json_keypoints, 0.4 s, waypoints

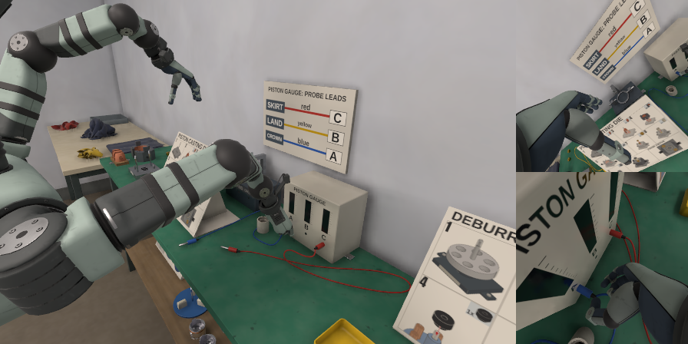R 677 -147 68, 62 43 -66, -11 -78 -61, 13, tips 14 22 90, 14 58 92, 6 36 62, -9 34 55. L 544 149 450, 0 0 -100, -100 0 0, 81, tips 13 10 103, 18 -89 104, 3 -89 105, -11 -90 102. Base. Camera 42 -616 570, 68 63 -38, 68 -74 0
{"right": {"points": [603.0, -198.5, 146.9, 679.0, -134.3, 77.9, 675.4, -159.8, 57.9], "thumb": [14.1, 21.7, 90.3], "index": [14.2, 57.6, 91.9], "middle": [5.6, 36.1, 61.9], "ring": [-8.7, 34.1, 55.0]}, "left": {"points": [543.9, 148.7, 569.6, 493.2, 148.7, 449.8, 593.8, 148.7, 449.5], "thumb": [12.6, 10.3, 103.3], "index": [17.7, -89.0, 104.3], "middle": [3.4, -89.5, 105.3], "ring": [-10.6, -90.1, 102.1]}, "base": [0.0, 0.0, 0.000]}

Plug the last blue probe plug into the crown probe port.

{"right": {"points": [571.8, -206.4, 172.3, 627.5, -125.2, 101.8, 635.5, -151.4, 85.2], "thumb": [14.2, 22.1, 90.0], "index": [14.4, 57.2, 92.0], "middle": [5.6, 36.1, 62.2], "ring": [-8.7, 34.1, 55.1]}, "left": {"points": [542.3, 148.4, 570.3, 491.9, 148.4, 450.4, 592.5, 148.4, 450.3]}, "base": [-0.1, 0.0, 0.000]}
